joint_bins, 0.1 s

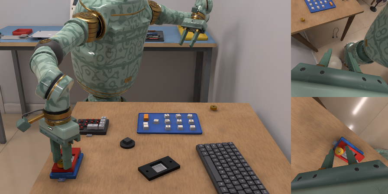R joints 91 72 -67 41 -135 110 30, 476 -711 48, -1 -2 -100, -99 13 1, 35. L joints 75 62 -41 134 -96 94 -56, 399 147 177, -7 -65 -76, -99 10 0, 47. Torso joints 159. Base. Camera 1041 -1162 531, -51 76 -40, 83 55 0

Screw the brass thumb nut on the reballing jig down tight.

129 129 125 129 131 127 87 82 128 128 128 128 128 128 128 109 128 128 128 128
